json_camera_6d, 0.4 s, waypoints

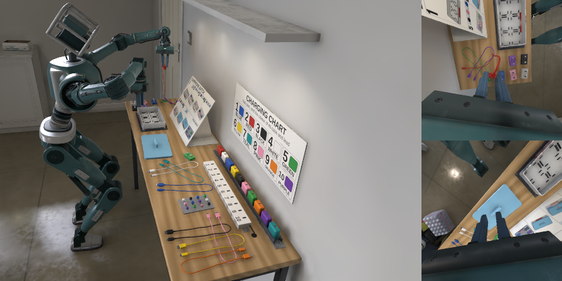R -365 -190 1669, -7 87 48, 29 -44 85, 19. L -299 -491 2107, -5 96 27, -100 -5 -2, 16. Base. Camera 910, 6 -87 -49
{"right": {"position": [-0.365, -0.190, 1.669], "rotation": [-0.956, -0.195, 0.219, 0.285, -0.445, 0.849], "gripper": 0.019}, "left": {"position": [-0.299, -0.491, 2.107], "rotation": [0.004, 0.270, -0.963, -0.999, -0.047, -0.018], "gripper": 0.016}, "base": [0.000, 0.000, 0.000]}

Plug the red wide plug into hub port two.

{"right": {"position": [-0.365, -0.190, 1.669], "rotation": [-0.956, -0.195, 0.219, 0.285, -0.444, 0.849], "gripper": 0.019}, "left": {"position": [-0.340, -0.569, 2.057], "rotation": [0.372, -0.118, -0.921, -0.906, 0.170, -0.388], "gripper": 0.000}, "base": [0.000, 0.000, 0.000]}
